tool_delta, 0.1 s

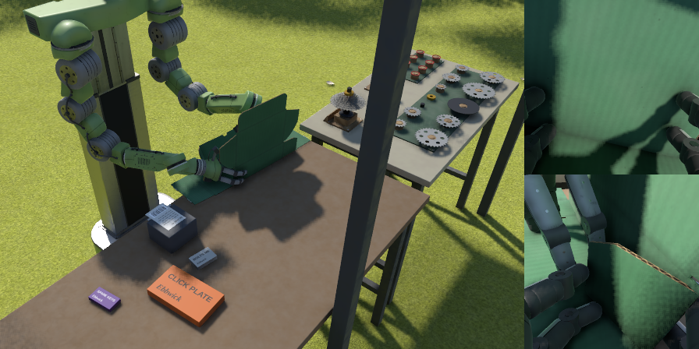R -71 1192 1482, 88 37 29, 36 -12 -93, 36, tips 19 -26 146, 18 26 147, -18 25 146, -18 -17 143. L -8 1204 1577, 9 99 -6, 54 0 84, 111, tips 17 63 146, 18 -64 145, -18 -59 147, -18 59 147. Base. Camera 2002, 1 63 78, 100 -1 0

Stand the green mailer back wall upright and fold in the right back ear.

R490498505500499500504t500498500i500503500m500502500r500482505 L504500513500500499485t501497501i500505502m500500500r500500500 B500500500
